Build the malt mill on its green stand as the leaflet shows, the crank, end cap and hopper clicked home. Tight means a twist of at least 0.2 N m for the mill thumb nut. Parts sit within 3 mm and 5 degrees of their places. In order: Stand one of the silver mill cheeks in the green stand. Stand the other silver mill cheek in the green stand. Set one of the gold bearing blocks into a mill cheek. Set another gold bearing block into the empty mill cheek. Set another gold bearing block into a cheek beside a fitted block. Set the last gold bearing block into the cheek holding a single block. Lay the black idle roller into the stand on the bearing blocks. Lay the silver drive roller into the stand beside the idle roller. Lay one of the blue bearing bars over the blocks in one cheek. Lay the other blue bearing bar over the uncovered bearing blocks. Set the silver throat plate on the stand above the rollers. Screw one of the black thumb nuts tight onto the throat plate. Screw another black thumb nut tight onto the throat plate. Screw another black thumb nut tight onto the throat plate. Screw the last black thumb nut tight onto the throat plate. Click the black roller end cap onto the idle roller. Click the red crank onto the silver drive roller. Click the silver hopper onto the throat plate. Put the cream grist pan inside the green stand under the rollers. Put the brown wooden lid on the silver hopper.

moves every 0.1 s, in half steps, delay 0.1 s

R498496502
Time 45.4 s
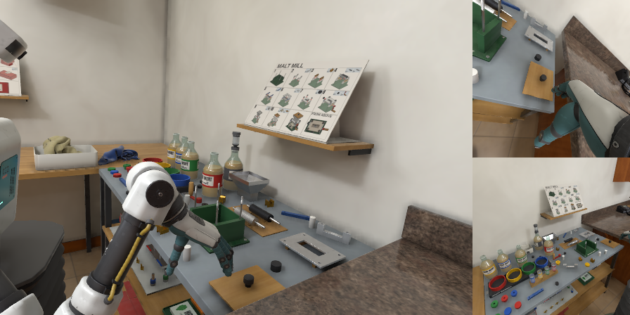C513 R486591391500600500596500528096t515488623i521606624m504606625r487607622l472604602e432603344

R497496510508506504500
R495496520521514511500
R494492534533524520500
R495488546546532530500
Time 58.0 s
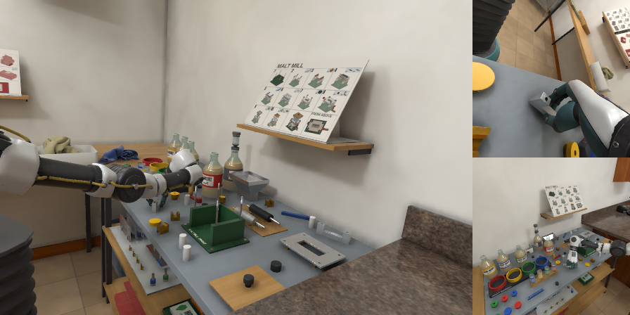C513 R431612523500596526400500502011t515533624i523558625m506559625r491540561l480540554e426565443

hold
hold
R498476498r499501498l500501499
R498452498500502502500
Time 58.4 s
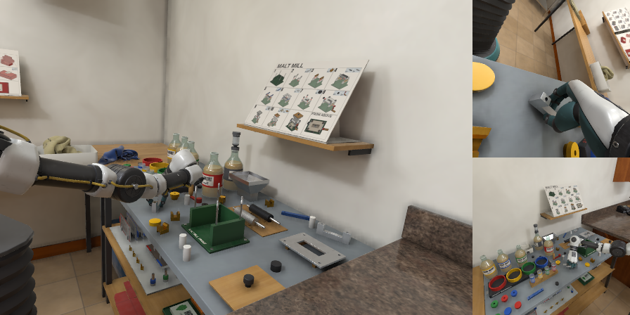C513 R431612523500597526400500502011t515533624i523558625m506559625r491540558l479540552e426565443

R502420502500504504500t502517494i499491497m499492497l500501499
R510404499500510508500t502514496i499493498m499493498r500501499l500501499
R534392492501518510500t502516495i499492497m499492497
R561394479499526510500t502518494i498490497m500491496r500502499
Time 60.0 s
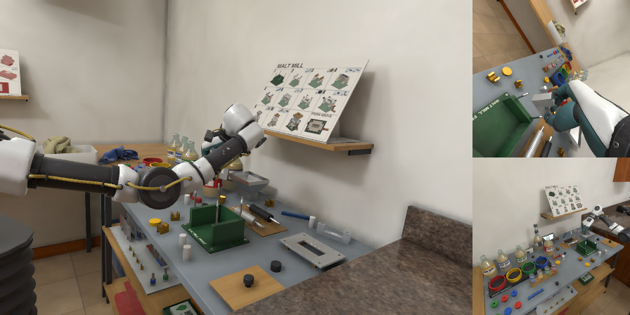C513 R488562485513596524427493568009t514534624i523559626m505557625r490543556l478541551e455556414

R556482395496532494500
R547512403494528494500
R526544434494518496500
R508564468494508498500
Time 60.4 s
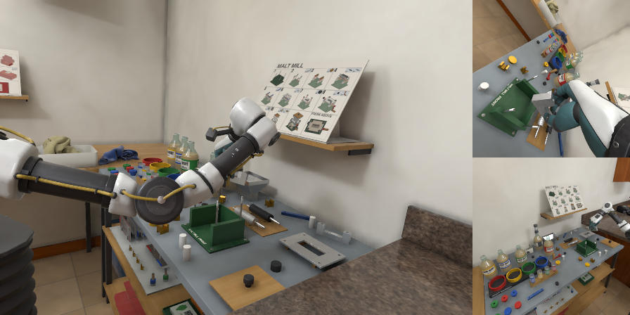C513 R500562463521596517443498582009t514534624i523559626m505557625r490543556l478541551e462558392

R497560490496500500500
R496542498
R496520498
R498508496m500491496
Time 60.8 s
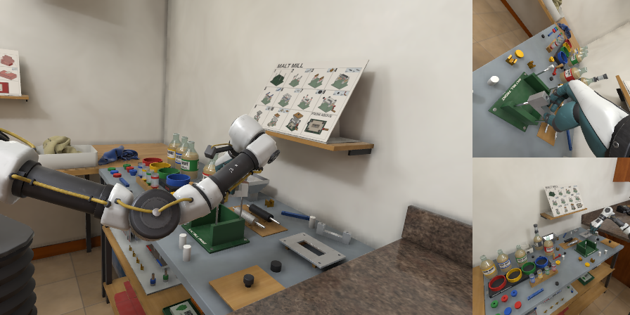C513 R500571463521596516443499582009t516534624i524559626m505557624r490543556l478541551e461562388

hold
hold
hold
R500500500496500506500
R502502502495498510500
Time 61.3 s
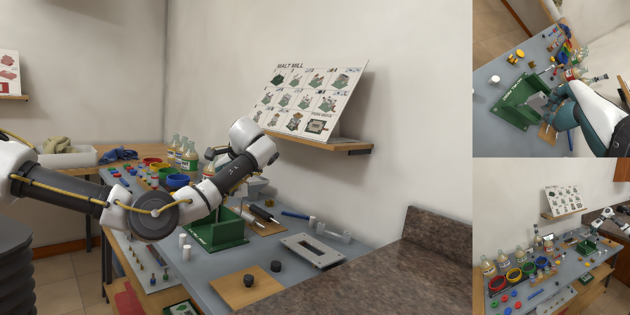C513 R500572462520597516443499582009t516534624i524559626m505557624r490543556l478541551e461562388

R504504502493498512500
R504506502493498512500t501521492i498485494m500492497
hold
hold
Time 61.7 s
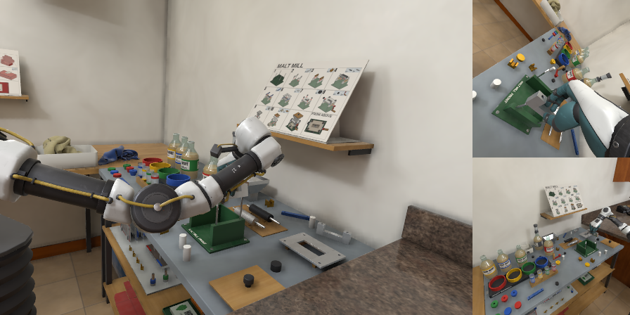C513 R500572463513598513442497581009t516534624i525559626m505556624r490543556l478541551e461560393

R500506500
hold
hold
hold
R500506498502500504500
